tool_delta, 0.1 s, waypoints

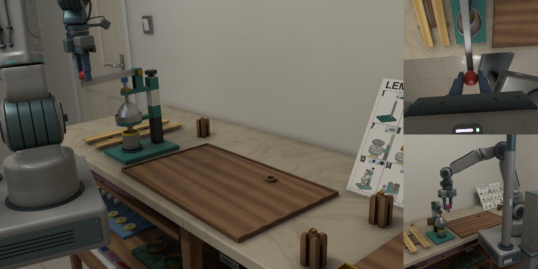R -364 200 1294, 0 100 4, 62 3 -79, 30. Camera 486, -2 30 95, 100 6 0

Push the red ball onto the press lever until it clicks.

R503501495499500500491
